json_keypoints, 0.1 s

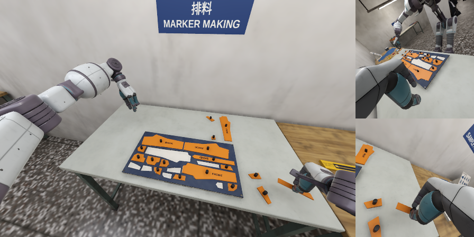R 518 -409 93, 6 -5 -100, 84 -54 8, 1, tips 21 42 154, 24 72 155, 9 56 81. L 785 424 175, -4 -7 -100, 43 90 -8, 13, tips 21 -35 154, 23 -81 155, 9 -54 92. Base. Camera 219 17 604, 76 15 -63, 20 -98 0
{"right": {"points": [511.0, -402.7, 212.6, 509.3, -403.3, 92.2, 526.8, -414.5, 93.8], "thumb": [21.4, 42.4, 153.6], "index": [24.4, 71.8, 155.1], "middle": [8.9, 55.6, 81.2]}, "left": {"points": [789.6, 431.6, 294.3, 792.2, 438.5, 173.4, 778.2, 409.0, 175.9], "thumb": [21.0, -34.6, 153.5], "index": [23.3, -81.2, 154.9], "middle": [8.9, -54.2, 92.5]}, "base": [0.0, 0.0, 0.000]}

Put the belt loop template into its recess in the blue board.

{"right": {"points": [515.2, -379.8, 211.7, 513.7, -379.9, 91.3, 532.8, -385.9, 92.7], "thumb": [22.4, 48.9, 152.1], "index": [25.4, 64.6, 153.0], "middle": [8.9, 55.7, 80.8]}, "left": {"points": [789.9, 431.2, 294.3, 792.4, 438.2, 173.4, 778.5, 408.8, 175.8], "thumb": [21.0, -34.7, 153.5], "index": [23.2, -81.1, 154.9], "middle": [8.1, -54.3, 92.1]}, "base": [-0.1, -0.1, 0.000]}
